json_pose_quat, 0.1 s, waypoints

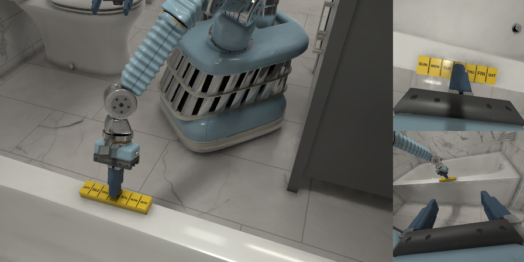R 435 6 245, 47 84 -27, 87 -50 -2, 94. L 599 560 40, 29 32 -90, 74 -67 0, 0. Camera 636 1119 712, -31 -67 -68, -91 42 0
{"right": {"position": [0.435, 0.006, 0.245], "rotation": [0.309, -0.694, -0.394, -0.518], "gripper": 0.094}, "left": {"position": [0.599, 0.560, 0.040], "rotation": [0.090, -0.892, -0.396, -0.200], "gripper": 0.000}}

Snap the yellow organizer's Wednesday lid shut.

{"right": {"position": [0.435, 0.007, 0.245]}, "left": {"position": [0.599, 0.559, 0.030], "rotation": [0.088, -0.892, -0.396, -0.201]}}
